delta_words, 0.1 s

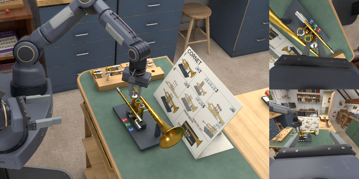R -197 732 735, 90 15 42, 44 -13 -89, 110. L 69 972 1090, -1 100 0, -94 -1 35, 27. Base. Camera 1130, 5 65 75, 100 -7 0

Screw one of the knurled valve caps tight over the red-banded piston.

R right 0 L right 0 cw 1 open 10 B500500500
